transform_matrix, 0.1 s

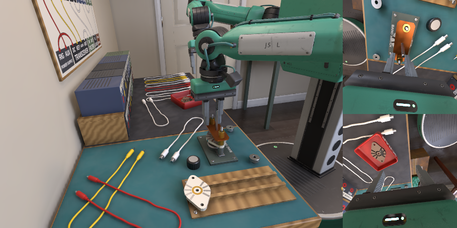R 494 -197 138, 7 26 -96, -96 29 1, 80. L 655 84 80, -1 1 -100, 96 -29 -1, 25. Base. Camera 956 490 359, -35 -82 -46, -90 43 -7
right matrix: -0.281 -0.957 0.069 0.494 -0.922 0.289 0.258 -0.197 -0.267 0.009 -0.964 0.138; gripper: 0.080
left matrix: 0.290 0.957 -0.005 0.655 0.957 -0.290 0.009 0.084 0.008 -0.008 -1.000 0.080; gripper: 0.025
base: 0.000 0.000 0.000

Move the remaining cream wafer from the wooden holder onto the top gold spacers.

left matrix: 0.290 0.957 -0.005 0.655 0.957 -0.290 0.010 0.083 0.009 -0.008 -1.000 0.091
